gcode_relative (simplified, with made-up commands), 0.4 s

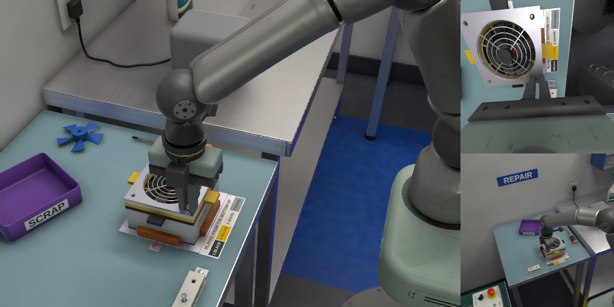R 475 274 896, 0 0 -100, -100 -1 0, 7. Base. Camera 191 894 1586, 24 -72 -65, -95 -32 0

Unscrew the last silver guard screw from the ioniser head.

G91 G1 X0.0 Y0.0 Z0.0 A-0.2 B-0.1 C47.6 S0.2
